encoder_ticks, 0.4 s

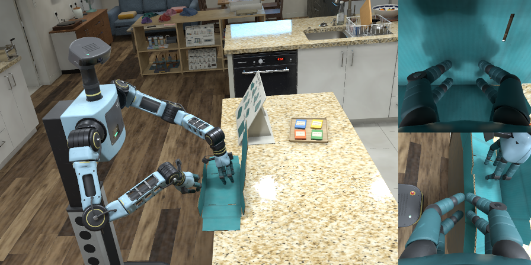R joints 4 37 -24 122 55 -66 31, 424 -88 996, 31 61 -73, 92 -2 38, 0, tips 18 -7 131, 19 8 131, -19 9 131, -19 -10 131. L joints 57 13 -69 67 46 -81 -41, 563 55 937, 20 0 -98, 2 100 1, 44, tips 19 31 131, 19 -29 131, -19 -30 131, -19 30 131. Torso joints 830. Base. Camera 649 -1441 1969, -12 88 -46, 99 8 -10
2091,2473,1776,3440,2677,1297,2395,0,18,-7,131,19,8,131,-19,9,131,-19,-10,131,2691,2191,1268,2815,2573,1129,1578,44,19,31,131,19,-29,131,-19,-30,131,-19,30,131,830,0,0,2048

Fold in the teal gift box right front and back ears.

2329,2454,1735,3273,2840,967,2478,19,18,-22,131,19,23,131,-19,24,131,-19,-24,132,2681,2192,1265,2805,2567,1151,1575,49,19,32,132,19,-33,132,-19,-30,131,-19,30,131,830,0,0,2048
